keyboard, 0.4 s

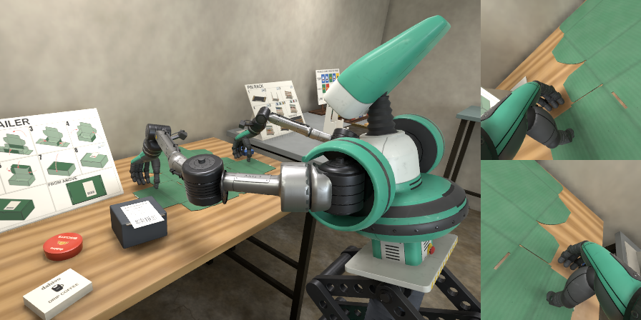R 40 505 1332, 6 100 -8, -70 10 71, 58, tips 15 10 125, 21 83 126, 4 82 126, -13 83 122, -27 85 110. L -281 501 1019, 7 99 -8, 69 -11 -71, 50, tips 15 -14 124, 21 -79 125, 4 -80 125, -12 -80 122, -28 -82 109. Base. Camera 1308, 2 36 93, 100 -6 0

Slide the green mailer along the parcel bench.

R> f9 x10 thumb 1 7 -1 index 0 -6 -1 middle 0 -4 -1 ring 0 -2 0 little 0 -3 0 L> a1 f12 w1 x1
